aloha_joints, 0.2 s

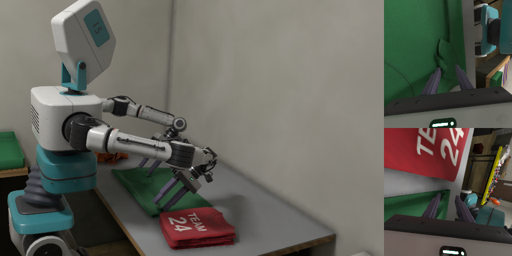R joints 83 37 -103 79 120 -108 -47, 336 -233 41, -75 0 -66, -66 0 75, 46. L joints 83 14 -97 54 115 -109 -48, 426 123 44, -64 0 -77, -77 0 64, 47. Torso joints 318. Base. Camera -269 -1450 725, 49 83 -27, 87 -49 8
[1.444, 0.246, -1.692, 0.939, 2.011, -1.905, -0.835, 0.36, 1.447, 0.649, -1.795, 1.383, 2.094, -1.892, -0.815, 0.36, 0.318, 0.000, 0.000, 0.000]

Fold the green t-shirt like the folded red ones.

[1.477, 0.245, -1.721, 0.944, 2.011, -1.867, -0.845, 0.38, 1.491, 0.612, -1.856, 1.320, 2.118, -1.873, -0.868, 0.39, 0.322, 0.000, 0.000, 0.000]
